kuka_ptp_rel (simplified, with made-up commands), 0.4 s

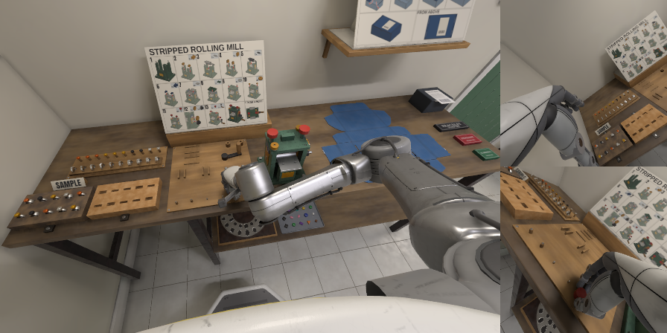R joints 54 38 -88 129 15 -82 87, 479 -6 17, 0 0 -100, 93 36 0, 17, tips 16 35 134, 26 68 136, 7 67 136, -11 43 64. L joints 0 89 47 122 95 -98 32, 435 517 445, 0 0 -100, -100 0 0, 104, tips 9 10 133, 25 -112 135, 6 -113 135, -11 -113 131. Torso joints 715. Base. Head -9 51. Camera 129 -10 600, 61 -10 -78, -16 -99 0

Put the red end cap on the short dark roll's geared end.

R: PTP_REL {A1 4.50, A2 1.33, A3 3.34, A4 4.01, A5 6.47, A6 -3.09, A7 0.07}
R: GRIP(1.9)
R: SET_ring({ring_x 0.0, ring_y 0.7, ring_z -2.0})
L: PTP_REL {A1 0.03, A2 0.05, A3 0.02, A4 -0.06, A5 0.05, A6 -0.03, A7 -0.02}
